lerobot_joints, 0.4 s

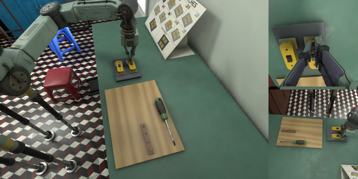R joints -76 97 80 99 -99 -99 64, 683 218 56, -1 -1 -100, 100 2 -1, 6. Torso joints 546. Camera 650 -358 552, 5 58 -81, 99 -11 -2
{"j1.pos": -75.7, "j2.pos": 96.6, "j3.pos": 80.0, "j4.pos": 99.3, "j5.pos": -98.9, "j6.pos": -98.9, "j7.pos": 64.0, "grip.pos": 5, "t1.pos": 546.0}

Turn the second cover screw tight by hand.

{"j1.pos": -76.4, "j2.pos": 98.1, "j3.pos": 81.3, "j4.pos": 99.9, "j5.pos": -100.5, "j6.pos": -97.3, "j7.pos": 30.1, "grip.pos": 17, "t1.pos": 546.6}
